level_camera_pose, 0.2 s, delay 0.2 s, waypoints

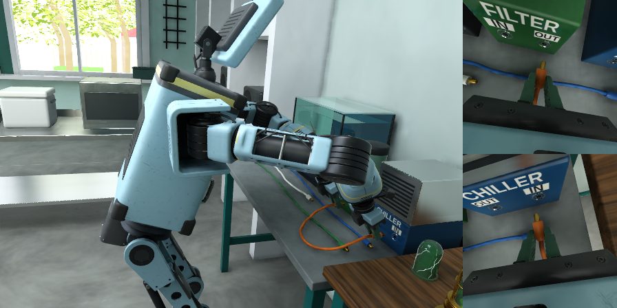R 503 552 915, 49 86 14, 26 0 -96, 17. L 446 554 1130, 48 86 14, 26 1 -96, 17. Base. Camera 1415, 2 31 95, 100 -6 0
R626638479549586514526500404017 L612639533548586514526501404017 B500500500

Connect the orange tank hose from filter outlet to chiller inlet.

R629639477549586513526500404000 L614639534548586514526501404000
